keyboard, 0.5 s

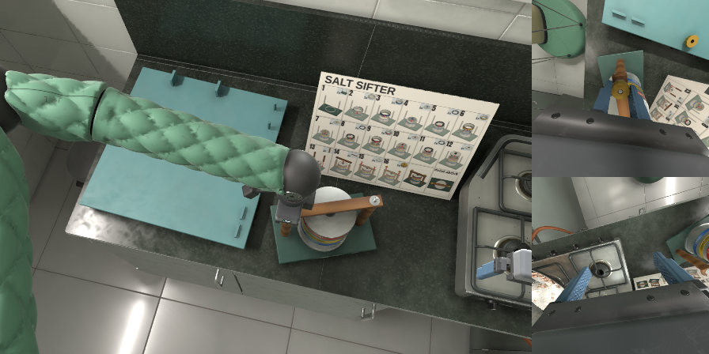R 465 784 109, 0 100 0, -97 0 24, 110. L 53 880 276, 0 100 0, 21 0 98, 29. Camera 1088, 0 93 38, 100 0 0

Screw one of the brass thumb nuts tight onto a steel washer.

L> w1 e59 x29
